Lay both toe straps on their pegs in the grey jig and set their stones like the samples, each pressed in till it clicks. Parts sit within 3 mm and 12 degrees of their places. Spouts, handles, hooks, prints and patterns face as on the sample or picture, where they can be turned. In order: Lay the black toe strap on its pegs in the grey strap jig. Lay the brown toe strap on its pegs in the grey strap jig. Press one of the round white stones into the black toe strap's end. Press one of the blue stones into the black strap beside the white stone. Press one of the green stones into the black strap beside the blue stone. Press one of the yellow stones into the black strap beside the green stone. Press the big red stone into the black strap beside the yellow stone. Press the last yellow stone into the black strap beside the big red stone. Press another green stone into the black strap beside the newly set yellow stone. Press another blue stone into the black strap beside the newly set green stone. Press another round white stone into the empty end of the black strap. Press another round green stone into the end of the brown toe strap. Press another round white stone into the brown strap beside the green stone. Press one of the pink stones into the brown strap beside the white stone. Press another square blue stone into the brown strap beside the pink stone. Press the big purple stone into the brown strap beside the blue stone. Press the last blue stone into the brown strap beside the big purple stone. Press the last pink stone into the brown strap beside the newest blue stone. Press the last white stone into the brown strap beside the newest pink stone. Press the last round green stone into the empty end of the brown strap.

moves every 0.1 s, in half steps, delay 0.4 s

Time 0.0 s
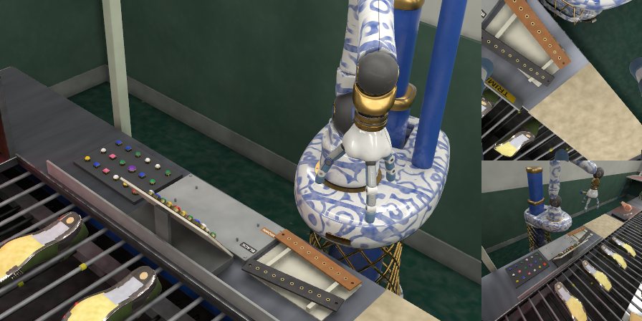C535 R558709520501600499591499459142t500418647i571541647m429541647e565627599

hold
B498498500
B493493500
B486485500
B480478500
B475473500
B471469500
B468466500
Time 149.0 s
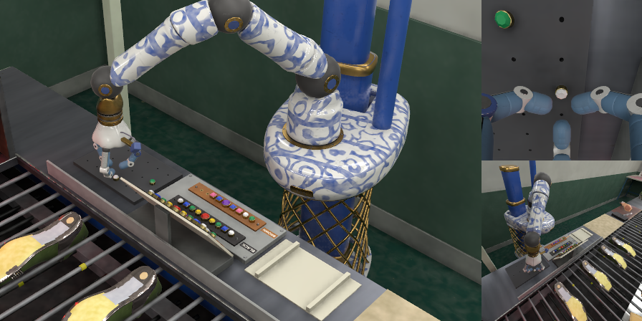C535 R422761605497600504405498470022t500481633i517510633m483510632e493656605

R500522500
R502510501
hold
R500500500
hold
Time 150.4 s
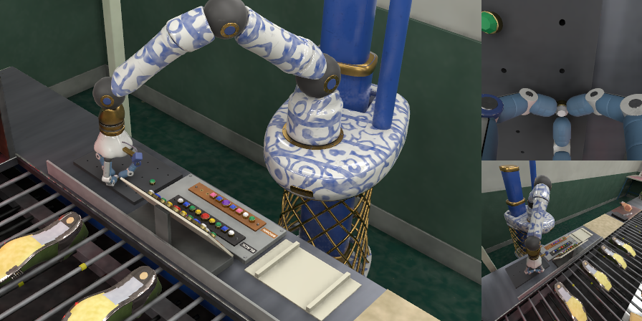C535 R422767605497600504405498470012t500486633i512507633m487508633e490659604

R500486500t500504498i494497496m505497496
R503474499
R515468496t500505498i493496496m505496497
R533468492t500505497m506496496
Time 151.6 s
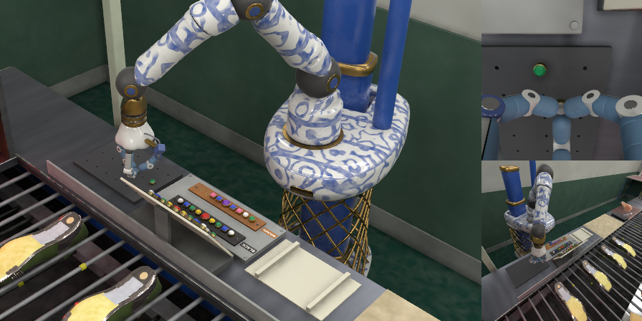C535 R439759600497600503405498470008t500488633i509506633m489506632e504647604

R591506477i487492490m512492490
R576510481499500497500i487492489m513492489
R553510486t500509493i489493491m511493491
R533508492t500508494i491494492m509494493
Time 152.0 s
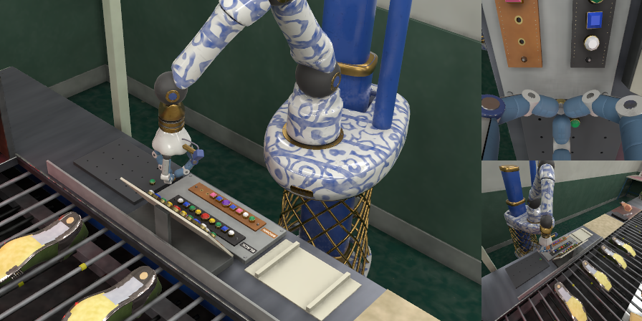C535 R461759594497600502405498470008t500488633i509506633m489506632e519639605

R515504496
Ri491494493
hold
hold
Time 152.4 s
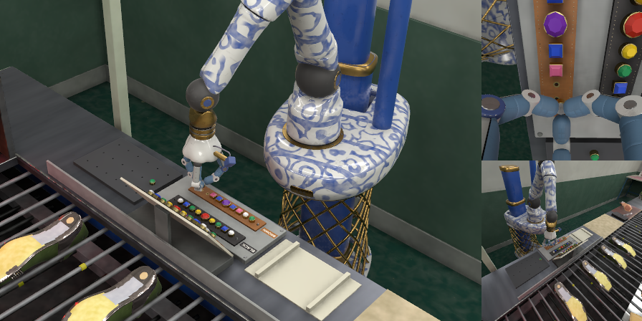C535 R478761590498600502405498470008t500488633i509505633m489506632e527635607

R501508498497500496500
R502516496494500495500
R501516498495500496500
R501514498
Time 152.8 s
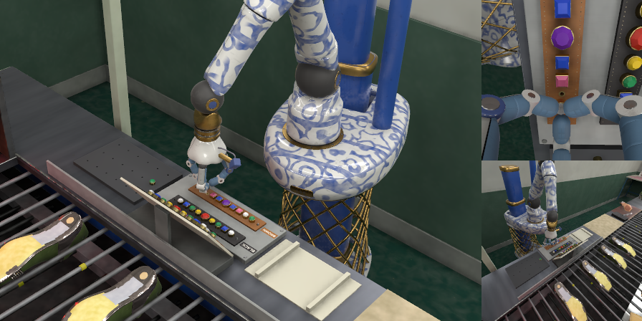C535 R480761589498600502405499470008t500488633i509505633m489506632e527635607

R500516500
R500520500
R502516501i490493493
R502514501t500509495i488493491m512494492
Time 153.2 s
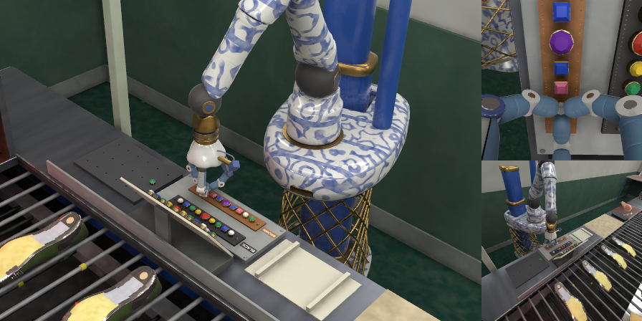C535 R480764589501600499405501470008t500488633i509505633m489506632e524636606

Rt500510494i487492490m513493491
Ri486492490
R500512500t500508496i489494493m510494493
R500506500t500503499i496498498m504498498
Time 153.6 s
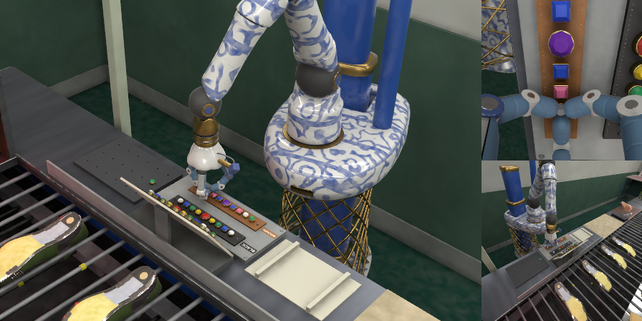C535 R480766589501600499405500470008t500488632i510506632m489506632e523637605

R500498500t500499500i500500501m500500501
R500486500t500498500i501501500m499501500
R497478501t500497500i502501500m498501500
R484478506502500501500t500495500i506503500m495503500
R465484512503500504500t500495500i506503500
R444492520
R426496524502500501500t500498501
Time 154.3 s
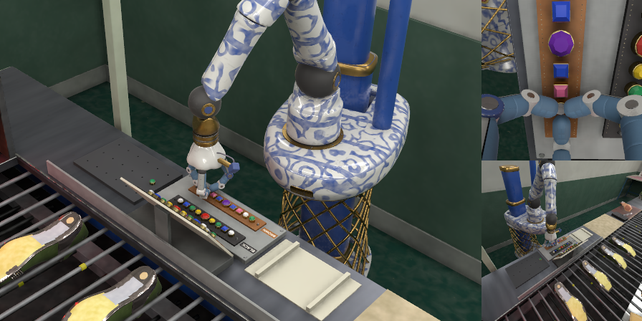C535 R480765589501600499405501470009t500487632i510506632m489506632e524637606

R410500530504500502500
R402500533503500504500
R409500532
R423502527503500504500
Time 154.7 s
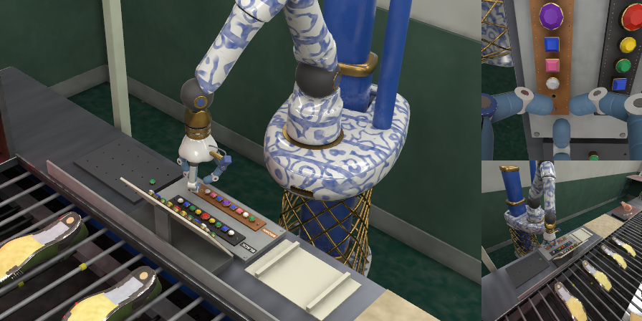C535 R473761591500600500405500470020t500481632i515509632m484509632e523637607

R447502519
R468500511502500505500
R484498506
hold
